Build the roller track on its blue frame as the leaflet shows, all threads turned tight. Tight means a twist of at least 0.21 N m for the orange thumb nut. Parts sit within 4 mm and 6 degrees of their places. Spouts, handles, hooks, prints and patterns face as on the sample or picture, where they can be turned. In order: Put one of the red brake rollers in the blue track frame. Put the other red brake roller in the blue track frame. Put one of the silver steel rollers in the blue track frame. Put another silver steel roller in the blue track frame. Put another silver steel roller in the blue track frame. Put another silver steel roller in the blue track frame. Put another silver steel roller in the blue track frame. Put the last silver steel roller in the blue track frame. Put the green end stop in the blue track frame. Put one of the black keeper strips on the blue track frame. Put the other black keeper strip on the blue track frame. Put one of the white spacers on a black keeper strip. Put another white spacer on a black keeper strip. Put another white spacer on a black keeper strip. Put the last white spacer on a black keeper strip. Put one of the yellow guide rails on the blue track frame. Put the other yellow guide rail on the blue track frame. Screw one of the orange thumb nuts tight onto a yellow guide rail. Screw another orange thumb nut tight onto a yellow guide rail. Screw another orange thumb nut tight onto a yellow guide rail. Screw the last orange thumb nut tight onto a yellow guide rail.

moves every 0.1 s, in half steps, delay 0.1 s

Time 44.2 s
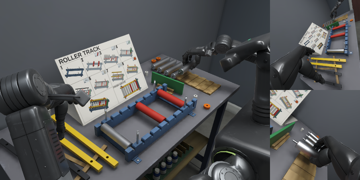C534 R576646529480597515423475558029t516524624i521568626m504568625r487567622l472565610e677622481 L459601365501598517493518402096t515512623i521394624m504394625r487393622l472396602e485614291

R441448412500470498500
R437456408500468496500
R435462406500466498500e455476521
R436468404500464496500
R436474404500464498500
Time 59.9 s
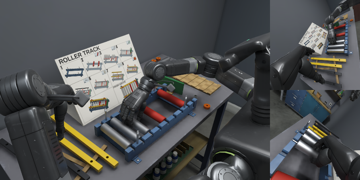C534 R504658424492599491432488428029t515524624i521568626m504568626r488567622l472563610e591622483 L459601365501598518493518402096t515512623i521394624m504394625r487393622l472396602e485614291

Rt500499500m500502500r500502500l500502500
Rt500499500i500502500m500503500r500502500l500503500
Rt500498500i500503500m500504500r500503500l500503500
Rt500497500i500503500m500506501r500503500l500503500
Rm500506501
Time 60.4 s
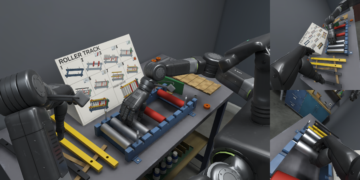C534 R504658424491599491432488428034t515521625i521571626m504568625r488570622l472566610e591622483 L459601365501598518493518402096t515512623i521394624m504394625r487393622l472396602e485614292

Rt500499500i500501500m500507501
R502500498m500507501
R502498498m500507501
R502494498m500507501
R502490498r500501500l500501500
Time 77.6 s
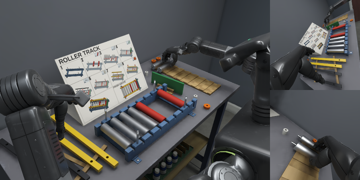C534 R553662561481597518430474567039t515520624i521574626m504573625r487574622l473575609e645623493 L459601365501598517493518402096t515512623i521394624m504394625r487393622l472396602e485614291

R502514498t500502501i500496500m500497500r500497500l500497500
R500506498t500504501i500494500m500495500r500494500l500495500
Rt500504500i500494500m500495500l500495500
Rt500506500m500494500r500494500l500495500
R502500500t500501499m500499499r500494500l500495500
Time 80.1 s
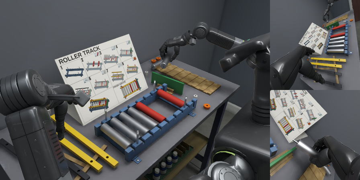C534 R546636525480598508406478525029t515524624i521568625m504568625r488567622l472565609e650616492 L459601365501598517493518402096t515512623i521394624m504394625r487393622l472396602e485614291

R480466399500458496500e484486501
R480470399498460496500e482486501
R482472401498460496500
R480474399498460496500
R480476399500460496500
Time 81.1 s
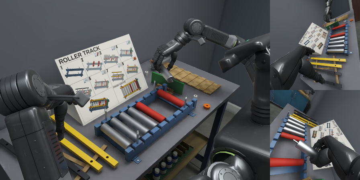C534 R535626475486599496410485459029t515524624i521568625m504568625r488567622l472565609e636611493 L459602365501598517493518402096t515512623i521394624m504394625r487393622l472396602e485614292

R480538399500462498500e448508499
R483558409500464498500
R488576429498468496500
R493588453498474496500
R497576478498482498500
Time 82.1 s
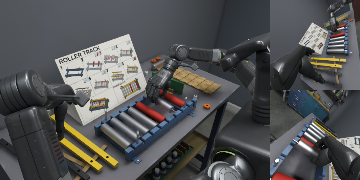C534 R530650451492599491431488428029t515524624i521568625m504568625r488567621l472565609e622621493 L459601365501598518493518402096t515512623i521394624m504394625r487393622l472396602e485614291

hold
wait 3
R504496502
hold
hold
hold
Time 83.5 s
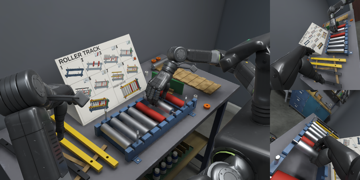C534 R530654451494599490433488426029t515524625i521568625m504568625r488567621l472565609e622623493 L459602365501598518493518402096t515512623i521394624m504394625r487393622l472396602e485614291

R502520500
R504514500t499516496i500490498m500496499r500498500
R504506500t500506499i500497499m500499499r500499500
Rt500499500i500501500m499501500r500501500l500501500
Ri500501500m500502500l500502500
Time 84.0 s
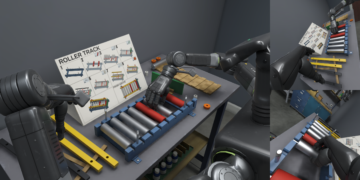C534 R530658451493599489434487426029t515524625i521568626m504568625r487568622l472565609e622625493 L459601365501598518493518402096t515512623i521394624m504394625r487393622l472396602e485614291

Rt500498500i500502500m500503500r500502500l500503500
Rt500498500i500503500m500504500r500503500l500503500
Rt500497500i500503500m500505500r500503500l500503500
Rt500498500m500506501
hold
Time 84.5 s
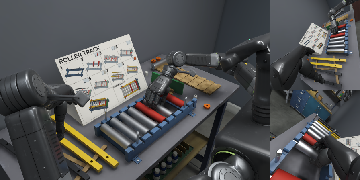C534 R530658451493599489434487426035t515521625i521572626m504569624r487571622l472569609e622625493 L459602365501598518493518402096t515512623i521394624m504394625r487393622l472396602e485614291

R502496498m499507501
R500488498
R500468500502502498500t500499500i500501500m499508501r500501500l500501500
R502442502502506500500
R505418516500516502500m500499501r500502500l500504500
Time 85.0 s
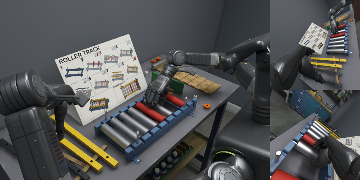C534 R530656451494599489434488426040t515520625i521573626m503576625r487572622l472570609e622624493 L459602365501598518494518402096t515512623i521394624m504394625r487393622l472396602e485614291

R510406537500526502500t501500500m501496500l500506500e522452499
R512412565500534502500t500501500
R515428587502538504500
R516454603500540504500m500499500
R516472609500540504500
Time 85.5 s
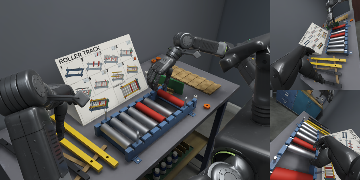C534 R532636464489599492418487445039t515520625i521574626m504574625r487574622l472576609e630614493 L459601365501598518493518402096t515512623i521394624m504394625r487393622l472396602e485614291

R516488609500540504500e538496500
R516496607502540504500e540494498
R516504603502540502500
R516506601502542504500
R514512601502542504500
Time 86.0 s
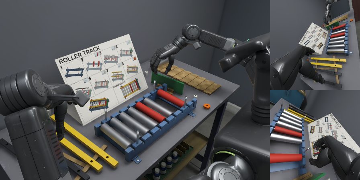C534 R535634488485599496405484472039t515520625i521574626m504573625r487574622l472576609e638614493 L459601365501598518493518402096t515512623i521394624m504394625r487393622l472396602e485614291

R514516601502542504500
R514518599502540502500
R514518599502540504500
R514518597502540504500
R514520599502542504500e504502500
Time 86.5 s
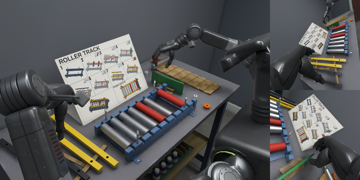C534 R538638513482598502402482505039t515520625i521574626m504573625r487574622l472576609e643616493 L459602365501598518493518402096t515512623i521394624m504394625r487393622l472396602e485614291

R514522601502542504500e500500500
R514522603502542504500e492500502
R514524605502542504500e486500501
R514526605502540504500e478504503
R514528607502540504500
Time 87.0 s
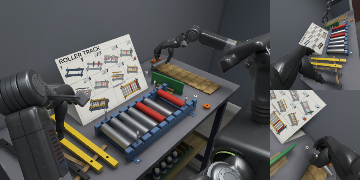C534 R541643538481598509410479539039t515520625i521574626m504573625r487574622l472576609e642616493 L459601365501598518493518402096t515512623i521394624m504394625r487393622l472396602e485614292

R514532609502538502500
R514532605502534502500
R510532595502530502500
R510530573502522502500
R505526546502512502500
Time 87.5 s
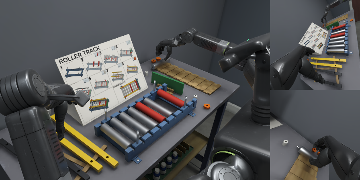C534 R544651564482597515426477563039t515520625i521574626m504573625r487574622l472576609e633619494 L459601365501598517493518402096t515512623i521394624m504394625r487393622l472396602e485614292

R503516522
R502508506
hold
R502498498
hold
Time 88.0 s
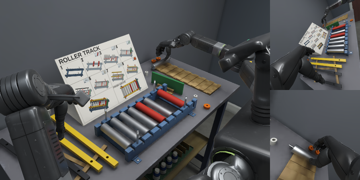C534 R545655570482597517430476567039t515520625i521574626m504573625r487574622l472576609e629621494 L459601365501598518493518402096t515512623i521394624m504394625r487393622l472396602e485614291

hold
R500504498
R500510498
R500520498
R500528498
R502532498500502500500
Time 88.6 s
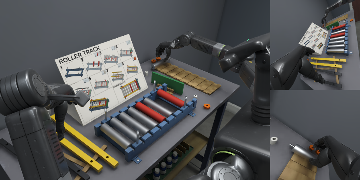C534 R544657570482597517430476567039t515520625i521574626m504573625r487574622l472576609e629622494 L459601365501598518493518402096t515512623i521394624m504394625r487393622l472396602e485614291

R502528498
R502520498
R502514498t500504500i500495500m500497500r500496500l500496500
Rt500506500i500494500m500495500r500495500l500494500
R502500498t500506500i500494500m500495500r500495500l500494500
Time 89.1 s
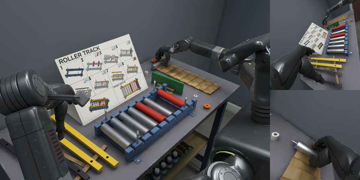C534 R544664570483597517430476568035t515522625i521571626m504572625r487572622l472574609e629625494 L459601365501598517493518402096t515512623i521394624m504394625r487393622l472396602e485614291

Rt500502500i500498500m500495500r500495500l500495500
Rt500506499i499496499m500499500r500494500l500495500
Rt501515496i499492498m500498499r500498499
Rt502523493i499488497m500496498r500497499
Rt502523493i500488497m500495498r501496499
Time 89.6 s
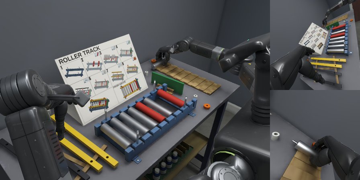C534 R544664570483597517430476567030t515524625i521568626m504569626r487568622l472566609e629625494 L459601365501598518493518402096t515512623i521394624m504394625r487393622l472396602e485614291

Ri500487497m500493498r501496499l500499500
R502498500
hold
R502496500r500496499
R502490498e498490500
R502476496500498500500
R503450490500492500500
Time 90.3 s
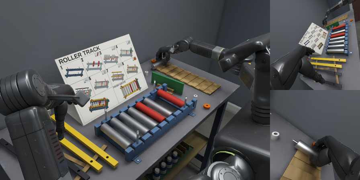C534 R545664570483597517430476567029t515525624i521568626m504569625r487568622l472565609e629625494 L459602365501598517493517402096t515512623i521394624m504394625r487393622l472396602e485614291

R501426476500486500500
R499412448500476498500
R499412422500468498500
R498422402500460496500
R498434394500458496500e538478496
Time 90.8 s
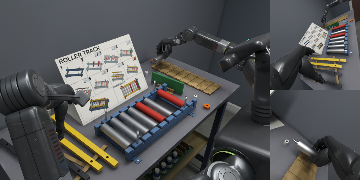C534 R544647559481597514419477554029t516525624i521569626m504569625r487568622l472565609e634619494 L459601365501598518493518402096t515512623i521394624m504394625r487393622l472396602e485614291

R497446388498458496500e532482496
R497452388498458496500e524486497
R495456387498456496500t500522494i499486496e518494497
R494460389498454496500e512494497
R494462391498456498500e504488498
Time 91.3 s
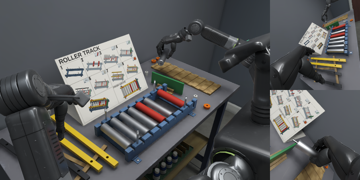C534 R543635532481598507405480522029t516525625i521568626m504569625r487568622l472565609e642615493 L459602365501598517494517402096t515512623i521394624m504394625r487393622l472396602e485614292

R496466392498456498500
R498470392500456496500
R496472392500456496500
R494474389498456496500
R494478389498456496500
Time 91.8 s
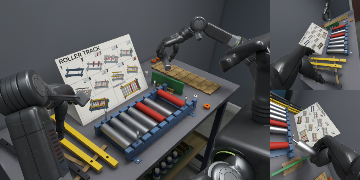C534 R542628506483598501402483487029t516525625i521568626m504568625r487568622l472565609e643613493 L459601365501598518493518402096t515512623i521394624m504394625r487393622l472396602e485614291

R497484386498456496500e480492501
R497494384500456496500t499522493i500487496e478492501
R497506384498456496500e478496501
R495520383498456496500e470506502
R496544392498460496500
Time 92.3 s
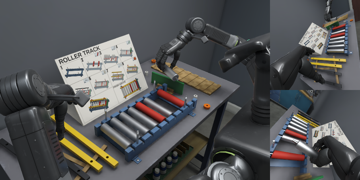C534 R540627479487599495413486452029t515525624i521568625m504568625r487568622l472565609e638612493 L459601365501598518493518402096t515512623i521394624m504394625r487393622l472396602e485614292

R498566406500462498500
R500586434500466498500
R500588460498474498500
R501572480498482498500
R502544492e498516502
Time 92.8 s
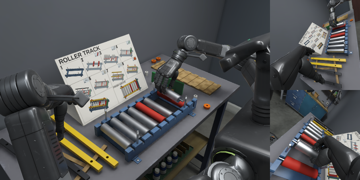C534 R539647461492599491430488430029t514525624i521568625m504568625r487568622l472565609e632621494 L459602365501598517494518402096t515512623i521394624m504394625r487393622l472396602e485614291

R502518498
hold
hold
hold
R502498500
R502504500
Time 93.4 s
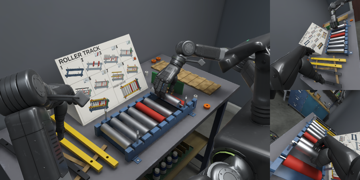C534 R539649460492599491431488429029t514525624i521568625m504568625r487568622l472565609e632621494 L459601365501598518493518402096t515512623i521394624m504394625r487393622l472396602e485614292

R504512498
R504520498500498500500
R504526498
R502528500
R502526500
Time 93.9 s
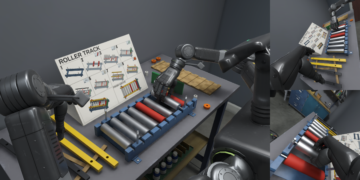C534 R539654460492599491431488428029t514525624i521568625m504568625r487568622l472565609e633623494 L459602365501598518493518402096t515512623i521394624m504394625r487393622l472396602e485614292

R502518500
R502512500t501517496i500491498m501496499r500497499
R504506500t500506499i500497500m500498500r500499500
Rt500499500i500501500m500501500r500501500l500501500
Rt500499500i500501500r500501500l500502500
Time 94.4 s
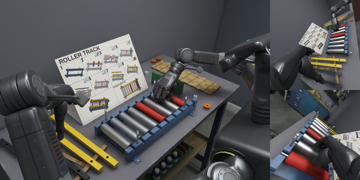C534 R539658460492599491431488428030t514524625i522569626m504569626r487568622l472565609e633626494 L459601365501598518493518402096t515512623i521394624m504394625r487393622l472396602e485614292

R502498500t500498500i500501500m500502500r500502500l500503500
Rt500497500i500502500m500503500r500503500l500503500
Rt500496500i500503500m500504500r500503500l500503500
Rt500495500
Rt500494500m500504500
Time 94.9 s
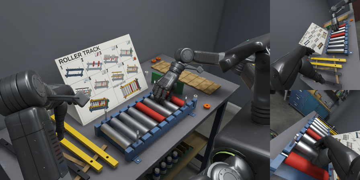C534 R539658460492599491431488428034t514523624i522572626m504572625r487572622l472569609e633626494 L459602365501598518493518402096t515512623i521394624m504394625r487393622l472396602e485614292

hold
R504500500t500494500
Rt500494500
Rt500493500
hold
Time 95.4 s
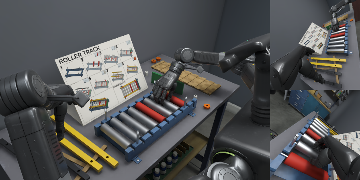C534 R539657460492599491431488428036t514522624i522573626m504574625r487572622l472570609e633626494 L459602365501598518494518402096t515512623i521394624m504394625r487393622l472396602e485614292

Rt500493501
Rt500492501m499502500
R504500502
R504494502t500492501
R504484502t500492501
R504458502t500492501m500500501
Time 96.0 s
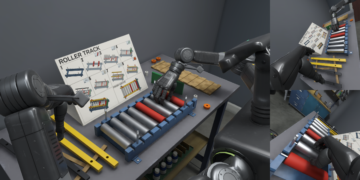C534 R539657460492599491432488428038t514521624i522573626m503574625r487572622l472570609e633625494 L459602365501598518494518402096t515512623i521394624m504394625r487393622l472396602e485614292

R504430502m501498500e492466498
R502408500t500498500r500501500l500501500e488456497
R502404498t500505500m501498500l500505500e484458497
R502424498t501507499e484468497
R502446500
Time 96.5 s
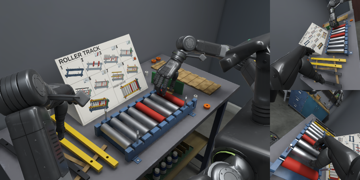C534 R539639460492599491431488428042t514516625i522573626m504573625r487573622l472572609e630617494 L459602365501598518493518402096t515512623i521394624m504394625r487393622l472396602e485614292

R504472500
R504488500t500501500l501501500
hold
hold
hold
hold
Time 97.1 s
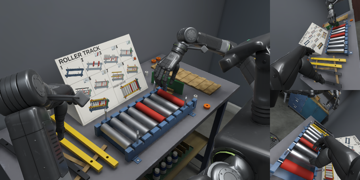C534 R539634460492599491431488428037t515521624i522573626m504573626r487573622l473575609e630615494 L459602365501598518493518402096t515512623i521394624m504394625r487393622l472396602e485614292

hold
R502500500
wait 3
Ri499501500
Rt500494501i499508501m500493497r500495498l500499500
Rt500482502i497520501m501478480r501479487l502487497
Rt500473500i495526499m502472460r502467466l506469483
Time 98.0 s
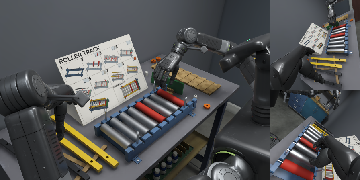C534 R539635460492599491431488428041t515517625i521578627m504568623r487570621l473574609e630615494 L459602365501598518493518402096t515512623i521394624m504394625r487393622l472396602e485614292

Rt500474498i495523497m501480459r503473456l506467465
Rm501494472r501489461l503479460
Rr500499481l501494472
Rm500500495r500500494
Ri500502499r501500498
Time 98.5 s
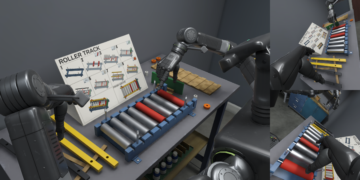C534 R539635460492599491431488428070t515488623i515604624m506544576r490539570l479538565e630615494 L459602365501598518493518402096t515512623i521394624m504394625r487393622l472396602e485614292

Rl501500498
Rr500500498l501500498
Rr500500499
R504498504t500508501i499496500r500501498l500501498
R505500514t500514501i499491500
R510502535504498502500t500515501i500491500
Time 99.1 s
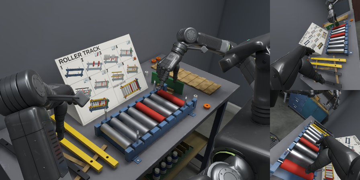C534 R539635460492599491431488428067t515490624i515600626m506543575r490539567l479539561e630615494 L459602365501598518493518402096t515512623i521394624m504394625r487393622l472396602e485614292

R514504563510496505500t500512500i500494499
R519506587516494507500t500512500i500492499
R520510603519492509500t500513500i500489500
R521514611521492511500t500512500i500489500e518506501
R523516616523492511500t500510500i500488500e516504501
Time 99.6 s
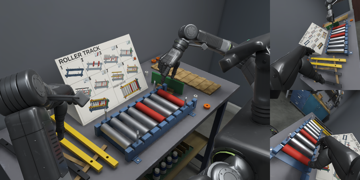C534 R542636476488599499435491425037t515512624i515584625m506543575r491540566l479539560e633617494 L459601365501598518493518402096t515512623i521394624m504394625r487393622l472396602e485614292

R523518612521492509500t500509500i500488500e512504501
R520524603519492509500t500508500i500487500e508508500
R517530585516494507500t500509500i500494500
R511528555t500503500i500494500
R506522526t500504500
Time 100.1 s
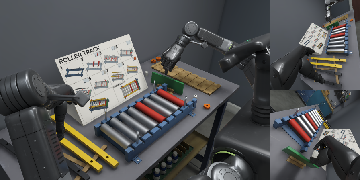C534 R546643504479597515440499420013t515527625i515567626m506543575r491540566l479539560e636620494 L459601365501598518493518402096t515512623i521394624m504394625r487393622l472396602e485614292

R504510508502500500500t501504499i501493499m500501499l500500499
Rt500501500i500499500m500501500
Rt500501500
hold
hold
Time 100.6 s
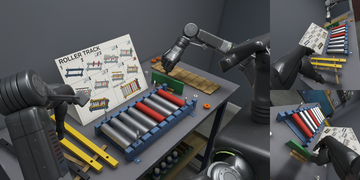C534 R547645506479597516440500420009t515530624i515564626m506544574r491540566l479539559e637620494 L459601365501598518493518402096t515512623i521394624m504394625r487393622l472396602e485614292

hold
hold
R500496498
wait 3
R502508500
R502518500
R504530500
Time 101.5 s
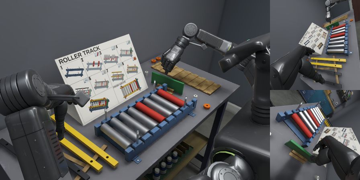C534 R546645506479597516440500420009t515530624i515564626m506544575r491540566l479539559e637621494 L459601365501598518493518402096t515512623i521394624m504394625r487393622l472396602e485614292

R504536500
R504532500
R502524500t500503500i500496500
R502512500t500505500i501494500
R502506500i501493500
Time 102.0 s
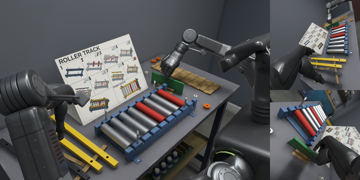C534 R547653506479597516440500420007t515532624i515562626m506544575r491540566l479539559e638624494 L459601365501598518493518402096t515512623i521394624m504394625r487393622l472396602e485614292

Rt500505500i501493500
R502502498t499505500i500493500
Rt500502499i500496498
Rt501508497i501491496m500500498r499500498l500500499
Rt502513495i503486494m500500497r500500497l500500497
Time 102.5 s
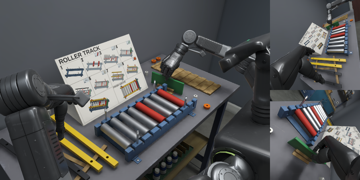C534 R546653506479597516440500420000t515535625i516557627m506544575r491540566l479539559e638624494 L459601365501598518493518402096t515512623i521394624m504394625r487393622l472396602e485614292

Rt502515495i503485495m500500497r500500497
R502498500m500500497r500500497l501501497
R502496500i502485494m500500497r500500497
R502490500m500500497r500500497l501501498
R502478500m500500497r500500497l500500498
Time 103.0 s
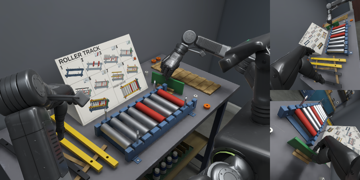C534 R546654506479597516440500420000t516536624i517556626m506544570r490540562l479540555e638624494 L459602365501598518493518402096t515512623i521394624m504394625r487393622l472396602e485614292

R502462500
R504446496m500500497r500501497l500500498e492474500
R505428490500502500500e494466498
R510420471500506500500m500500497l500501498
R517420445500510500500
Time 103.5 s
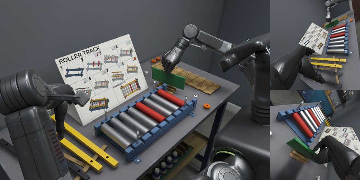C534 R547644506479597516440500420000t515536624i517555626m506544566r490541557l479540552e637620494 L459601365501598518493518402096t515512623i521394624m504394625r487393622l472396602e485614292

R527436419500512500500m500501498r499501499
R532458402500512500500
R532482398500510502500e551494493
R530502406498510500500t502514495r500502499e547496493
R524514427
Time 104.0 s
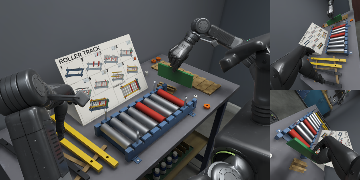C534 R553632485481596518433501426000t515536624i517555626m506545563r490542556l478541551e647615492 L459601365501598518493518402096t515512623i521394624m504394625r487393622l472396602e485614291

R515520455498504500500
R507518480
R504510494
hold
hold
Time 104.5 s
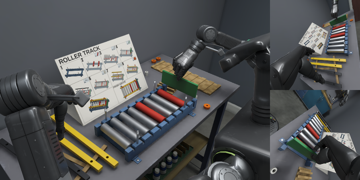C534 R555636477481597518431500428000t515536624i517556626m506545563r490543556l478541551e650616492 L459602365501598518494518402096t515512623i521394624m504394625r487393622l472396602e485614292

hold
R502502498500502502500
R500510498500504504500
R500518498500506506500
R502524500
